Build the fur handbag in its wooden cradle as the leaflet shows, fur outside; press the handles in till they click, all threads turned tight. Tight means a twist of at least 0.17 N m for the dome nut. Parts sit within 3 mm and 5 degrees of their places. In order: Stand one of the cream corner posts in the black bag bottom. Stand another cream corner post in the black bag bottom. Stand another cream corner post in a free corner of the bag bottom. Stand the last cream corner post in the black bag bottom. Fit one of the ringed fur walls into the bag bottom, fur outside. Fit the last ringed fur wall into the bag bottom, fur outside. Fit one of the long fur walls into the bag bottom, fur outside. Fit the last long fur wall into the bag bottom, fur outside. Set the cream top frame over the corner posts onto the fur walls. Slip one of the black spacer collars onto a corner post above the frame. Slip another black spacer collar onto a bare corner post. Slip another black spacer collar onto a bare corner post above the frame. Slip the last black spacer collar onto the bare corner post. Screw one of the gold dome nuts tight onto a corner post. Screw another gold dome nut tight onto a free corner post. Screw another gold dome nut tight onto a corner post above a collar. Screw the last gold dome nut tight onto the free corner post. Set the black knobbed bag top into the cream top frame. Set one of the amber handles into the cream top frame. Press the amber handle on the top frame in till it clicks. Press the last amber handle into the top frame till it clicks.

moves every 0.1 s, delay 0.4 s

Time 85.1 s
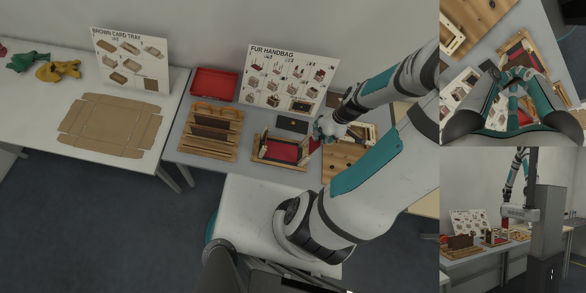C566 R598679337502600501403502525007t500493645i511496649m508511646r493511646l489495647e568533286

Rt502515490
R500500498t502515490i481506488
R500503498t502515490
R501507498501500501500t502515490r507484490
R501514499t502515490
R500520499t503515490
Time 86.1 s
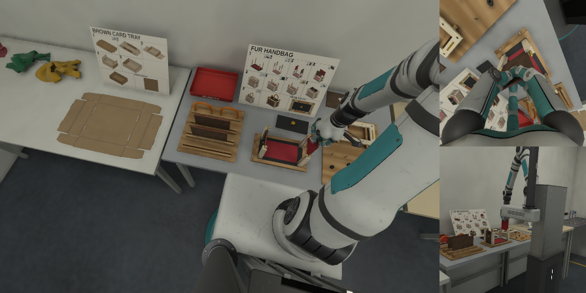C566 R598685337501600502403501525007t500493645i511496649m508511646r493511646l489495647e570535289

R500525499t503515490
R500523499t503515490
R500517499t503515490
R500511498t503515490
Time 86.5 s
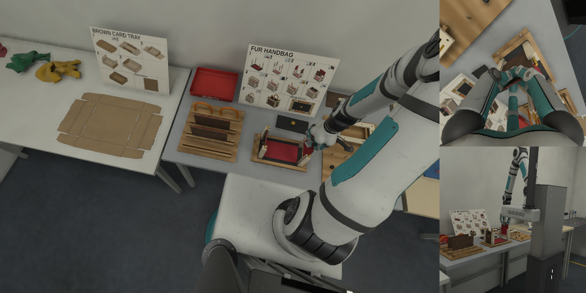C566 R598696337501600502403500524007t500493645i511496649m508511646r493511646l489495647e575540297

Rt503515490i482506489
R500500499t502512493i486505492m493486491r505487493l517506489
Rt501504498i495502498m497495498r502496498l506502497
Rt500499500i501500500m500501500r500501500l499500500
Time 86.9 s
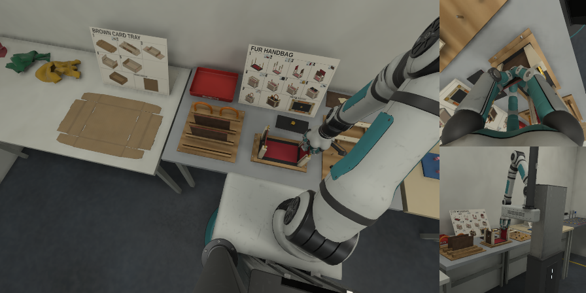C566 R598705337501600502403501525007t500493645i511496649m508511646r493511646l489495647e579547304

R500500499
Rt500500499m501500499r499500499
Rt500500499i501500499m501500499r499500499l500500499
Rt500498499i503499499m502501499r498502499l498499499
Rt500492500i508498498m505505500r495505500l495499499
Rt500488501i512497498m508509500r491509501l492498500
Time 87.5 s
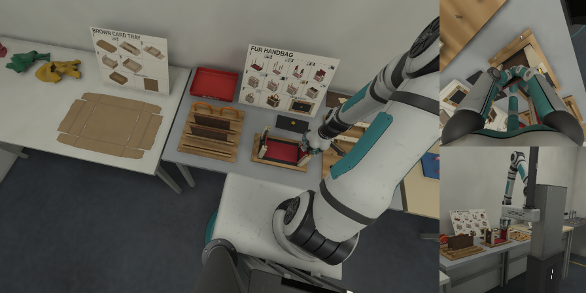C566 R598706337501600502403501525011t500491646i513495649m509513647r492513646l486495647e580548305

Rt500488502i511497498m507509501r493507501l492499500
Ri509498499m503505501r497504501
Rm500501500r500500501
Ri500501500m498498500
R501499499i498501501m498497500r501498500
